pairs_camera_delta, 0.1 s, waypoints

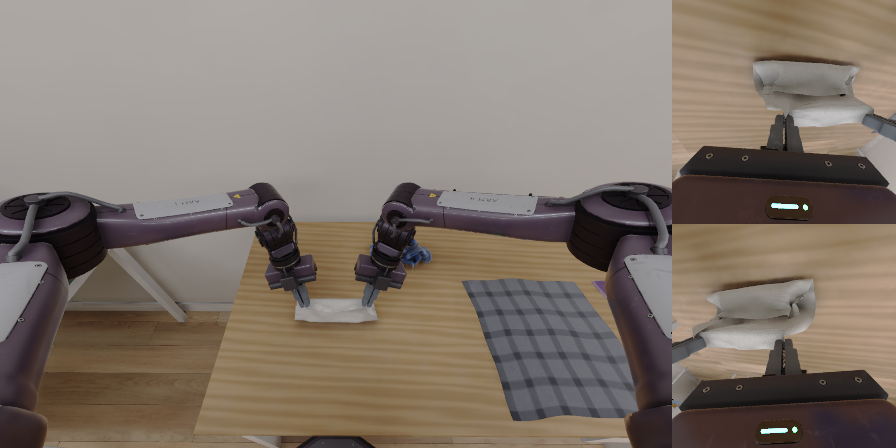R 80 195 638, -25 86 44, 97 22 12, 2. L -81 196 638, 25 86 45, 97 -23 -11, 3. Base. Head 0 45. Camera 1533, 0 -70 -71

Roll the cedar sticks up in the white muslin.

R: position x=+0 y=-7 z=+13 rotation rx=+0.1 ry=+0.1 rz=-0.1 grip=+1 | L: position x=+0 y=-7 z=+13 rotation rx=+0.7 ry=-0.4 rz=+0.3 grip=+1 | base forward=+0 left=+0 turn_left=+0.0 | head pan=+0.1 tilt=+0.0
